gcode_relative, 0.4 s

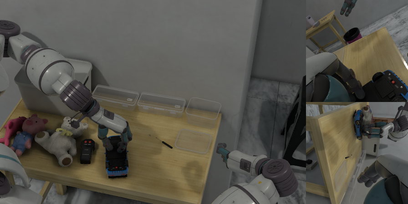R 905 -246 137, 63 59 -50, -69 73 0, 119, tips 21 -14 152, 29 128 154, 6 130 155. L 584 71 64, 1 0 -100, -87 49 -1, 15, tips 23 -40 153, 34 -75 155, 9 -76 154. Camera 67 -1087 1388, 38 65 -66, 86 -50 0

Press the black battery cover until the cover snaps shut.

T2 G91 G1 X0.0 Y0.0 Z0.0 A0.0 B0.0 C0.0 S7.5
T2 M100 (thumb) -1.6 -8.8 -2.1
T2 M100 (index) -1.1 4.6 -1.8
T2 M100 (middle) 0.0 2.8 -0.9
